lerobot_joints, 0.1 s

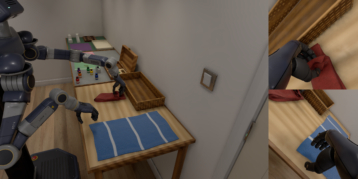R joints 107 39 -108 139 32 -79 13, 345 -208 857, 5 1 -100, 97 24 5, 50, tips 15 14 124, 21 79 125, 4 80 125, -12 80 121, -28 81 109. L joints 14 74 -80 58 60 -76 39, 599 60 823, -34 3 -94, -94 8 34, 28, tips 15 -25 124, 21 -68 126, 4 -68 125, -12 -68 122, -28 -71 109. Torso joints 517. Base. Camera 280 -1014 1507, 34 80 -50, 93 -37 4
{"right_j1.pos": 107.0, "right_j2.pos": 38.6, "right_j3.pos": -108.4, "right_j4.pos": 139.2, "right_j5.pos": 32.4, "right_j6.pos": -78.6, "right_j7.pos": 13.3, "right_grip.pos": 52, "right_thumb_x.pos": 15.0, "right_thumb_y.pos": 14.2, "right_thumb_z.pos": 124.5, "right_index_x.pos": 21.1, "right_index_y.pos": 78.9, "right_index_z.pos": 125.1, "right_middle_x.pos": 3.8, "right_middle_y.pos": 79.6, "right_middle_z.pos": 124.9, "right_ring_x.pos": -12.4, "right_ring_y.pos": 79.9, "right_ring_z.pos": 121.3, "right_little_x.pos": -27.6, "right_little_y.pos": 81.5, "right_little_z.pos": 109.1, "left_j1.pos": 13.5, "left_j2.pos": 74.2, "left_j3.pos": -80.1, "left_j4.pos": 57.9, "left_j5.pos": 60.4, "left_j6.pos": -76.3, "left_j7.pos": 39.2, "left_grip.pos": 29, "left_thumb_x.pos": 15.4, "left_thumb_y.pos": -25.4, "left_thumb_z.pos": 124.0, "left_index_x.pos": 21.2, "left_index_y.pos": -68.0, "left_index_z.pos": 125.6, "left_middle_x.pos": 4.0, "left_middle_y.pos": -68.1, "left_middle_z.pos": 125.3, "left_ring_x.pos": -12.4, "left_ring_y.pos": -68.4, "left_ring_z.pos": 121.7, "left_little_x.pos": -27.6, "left_little_y.pos": -70.7, "left_little_z.pos": 109.3, "t1.pos": 516.9, "forward.pos": 0.0, "left.pos": 0.0, "turn_left.pos": 0.0}

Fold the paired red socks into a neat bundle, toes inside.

{"right_j1.pos": 106.7, "right_j2.pos": 38.6, "right_j3.pos": -107.9, "right_j4.pos": 139.3, "right_j5.pos": 32.6, "right_j6.pos": -79.0, "right_j7.pos": 13.4, "right_grip.pos": 52, "right_thumb_x.pos": 15.1, "right_thumb_y.pos": 14.8, "right_thumb_z.pos": 124.5, "right_index_x.pos": 21.0, "right_index_y.pos": 78.9, "right_index_z.pos": 125.1, "right_middle_x.pos": 3.8, "right_middle_y.pos": 79.6, "right_middle_z.pos": 124.9, "right_ring_x.pos": -12.4, "right_ring_y.pos": 80.0, "right_ring_z.pos": 121.4, "right_little_x.pos": -27.5, "right_little_y.pos": 81.7, "right_little_z.pos": 109.1, "left_j1.pos": 15.4, "left_j2.pos": 75.7, "left_j3.pos": -81.4, "left_j4.pos": 61.7, "left_j5.pos": 60.8, "left_j6.pos": -75.5, "left_j7.pos": 40.5, "left_grip.pos": 42, "left_thumb_x.pos": 15.4, "left_thumb_y.pos": -19.0, "left_thumb_z.pos": 124.0, "left_index_x.pos": 21.1, "left_index_y.pos": -74.3, "left_index_z.pos": 125.6, "left_middle_x.pos": 4.0, "left_middle_y.pos": -74.4, "left_middle_z.pos": 125.3, "left_ring_x.pos": -12.4, "left_ring_y.pos": -74.6, "left_ring_z.pos": 121.7, "left_little_x.pos": -27.5, "left_little_y.pos": -77.0, "left_little_z.pos": 109.2, "t1.pos": 515.7, "forward.pos": 0.0, "left.pos": 0.0, "turn_left.pos": 0.0}
